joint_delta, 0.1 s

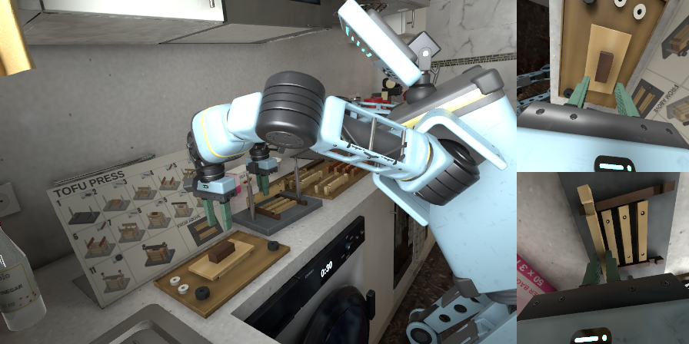R joints 128 -3 -106 55 -71 84 -16, 588 27 77, 1 0 -100, -95 32 -1, 11. L joints -21 138 38 90 122 -73 109, 541 347 118, -1 1 -100, 99 -15 -1, 46. Torso joints 413. Base. Camera 70 908 459, 49 -82 -29, -87 -48 -11

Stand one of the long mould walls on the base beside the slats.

R495498500492501501494489 B500500500
